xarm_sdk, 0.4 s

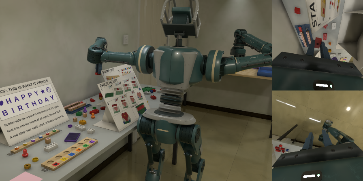R 339 -301 345, 1 1 -100, -88 -48 -1, 31. L 64 577 266, -11 5 -99, -38 -92 0, 19. Base. Camera -1436 -425 633, 87 41 -27, 43 -90 2
right.set_servo_cartesian([339.2, -300.5, 344.6, -179.3, 0.2, -61.2])
right.set_gripper_position(239)
left.set_servo_cartesian([64.2, 576.5, 266.2, -179.9, 7.0, -22.4])
left.set_gripper_position(151)
base.move(0.0, 0.0, 0.0)

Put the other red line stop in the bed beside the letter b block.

right.set_servo_cartesian([338.9, -300.6, 344.6, -179.3, 0.2, -61.2])
left.set_servo_cartesian([55.0, 627.0, 171.3, -179.7, 4.1, -12.5])
left.set_gripper_position(81)
